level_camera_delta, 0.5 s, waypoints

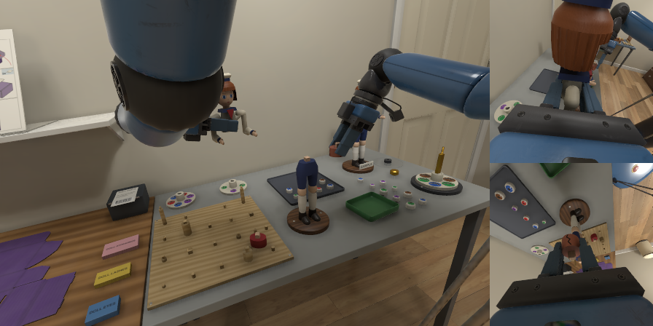R 232 222 591, -47 88 1, 3 3 -100, 32. L -54 123 586, 87 27 42, 43 0 -90, 34. Base. Camera 1173, -4 37 93, 99 11 0

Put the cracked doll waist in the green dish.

R615645517497550497491 L499500500500500500490 B500500500
